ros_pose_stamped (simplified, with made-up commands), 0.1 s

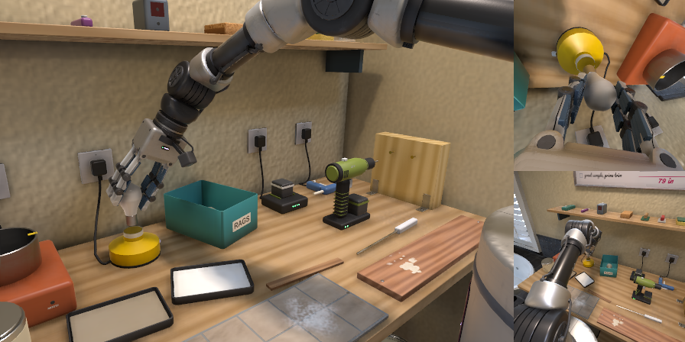R 717 308 141, 28 45 -85, -14 89 43, 50. Camera 2 511 404, 77 -57 -29, -59 -81 0
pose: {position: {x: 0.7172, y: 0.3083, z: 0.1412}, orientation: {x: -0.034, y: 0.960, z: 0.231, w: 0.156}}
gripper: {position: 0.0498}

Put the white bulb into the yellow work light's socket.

pose: {position: {x: 0.7176, y: 0.3080, z: 0.1381}, orientation: {x: -0.034, y: 0.960, z: 0.231, w: 0.155}}
gripper: {position: 0.0451}
